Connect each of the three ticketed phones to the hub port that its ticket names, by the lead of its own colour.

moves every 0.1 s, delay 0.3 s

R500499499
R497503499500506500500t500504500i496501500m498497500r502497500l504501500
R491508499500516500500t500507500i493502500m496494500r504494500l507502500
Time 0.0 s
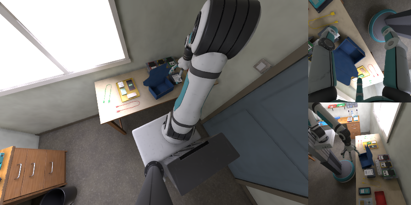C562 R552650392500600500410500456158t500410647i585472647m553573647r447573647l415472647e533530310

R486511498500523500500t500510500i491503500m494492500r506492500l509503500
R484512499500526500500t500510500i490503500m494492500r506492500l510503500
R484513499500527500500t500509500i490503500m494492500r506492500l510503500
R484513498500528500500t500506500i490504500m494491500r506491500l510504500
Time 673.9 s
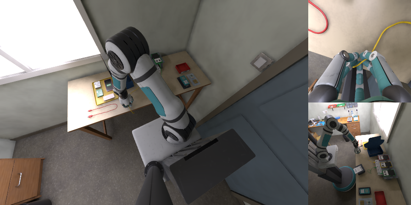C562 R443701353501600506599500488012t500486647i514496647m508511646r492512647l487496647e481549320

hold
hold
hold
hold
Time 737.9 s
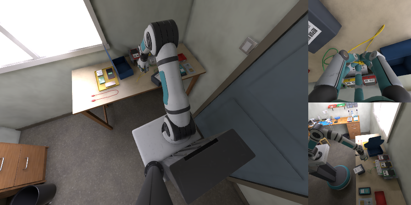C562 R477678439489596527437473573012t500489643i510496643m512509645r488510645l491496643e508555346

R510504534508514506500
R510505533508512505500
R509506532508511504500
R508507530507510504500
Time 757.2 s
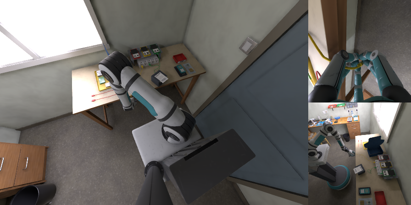C562 R442724370486581556451544425015t500486645i513496644m510510646r485511646l489497644e463572327

R502499500m488491491
Rt500502499i496502498m491496495r511494495l503501498
R502499500t500497501i504500502m495501499r507500498l496499502
hold
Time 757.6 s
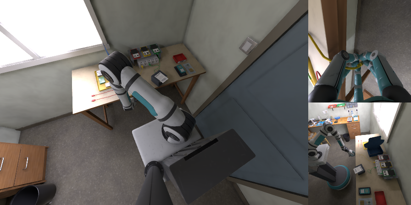C562 R442724370486581556451544425011t500489644i511496643m509508645r486509646l492498643e464572327

hold
Rt500502499i499501499m492497496r509497496l501501499
Rt500505498i494503497m490494494r510492494l506502497
Rt500501499i497501498m492497496r508495495l502501498
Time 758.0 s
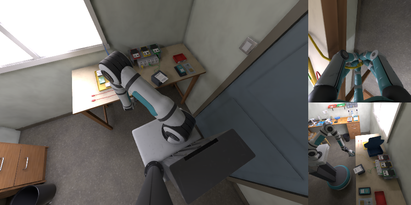C562 R443724371486581556451544425015t500486645i513496644m510510646r486511647l489497644e464572327

Rt500493501i507498501m498505499r502503498l493498501
Rt500486502i515496503m503512501r497509500l485495503
Rt500487502i515496503m504513501r497510501l485495504
Rm505511501r498510501
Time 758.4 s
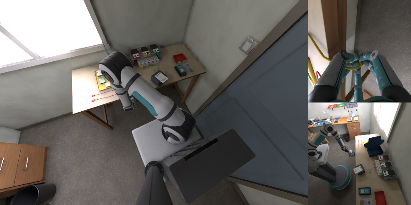C562 R443724371486581556451544425015t500486644i513496643m510510645r485510646l490497643e464572327

Ri504499501r500507501
Rm502502500r501503500
Rm500499500r501500500
R501501500
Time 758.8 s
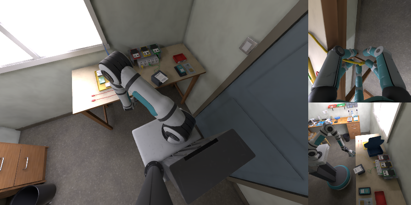C562 R443724371486581556451544425038t500473646i527492646m515523646r483522646l476492647e464572327

R501502500i499500500m500499500
hold
Rm501500500
hold
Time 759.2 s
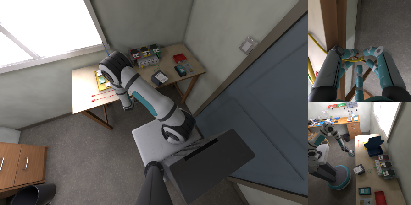C562 R443725371486581556451544425038t500473646i527492646m515522646r484522646l475492647e463573327

hold
hold
hold
hold
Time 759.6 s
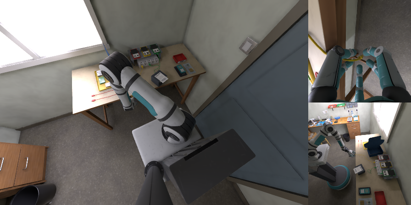C562 R443725371486581556451544425038t500473646i526492646m516522646r484522646l475492647e463573327

R501500500500501501500t500502500i498500500m499498500r502498500l503501500
R501501500500501502500t500504500i496501500m498496500r503496500l505501500
R501501500500502504500t500504500i496501500
R502501500500503505500t500502500i498501500m499498500r501499500l501500500
R502502501500503506500t500503499i495501498m497496498r503496498l506502498
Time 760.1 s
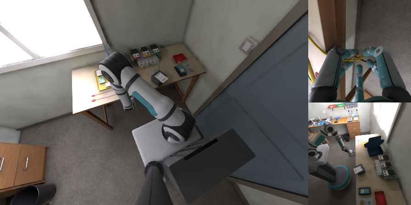C562 R443725371486581556450543425036t500474646i525492646m515521646r485521647l476493647e463573327

R501503501499503507500t500501500i499500500m499499500r501499500l501500500
R501503501499504507500i498501499m499499499r501498499l503501499
R501502501500504507500t500504498i494502497m496495497r504494497l507502496
R501502501500503506500t500500501i500500501m500500501r500500501l498500501
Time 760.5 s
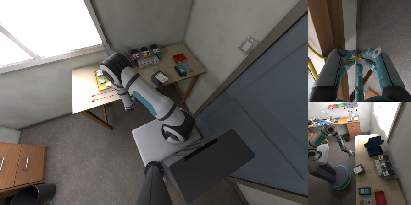C562 R442726371481580557443538427027t500478646i521493646m513517646r488517646l481494646e464575329

R501501501500502504500t500501500i499500500m499499500r501499500l502501500
R501501501500501503500t500504498i495502498m497496498r503496498l505502498
R501500500500501502500t500499500i501500501m501502501r499502501l497499501
hold
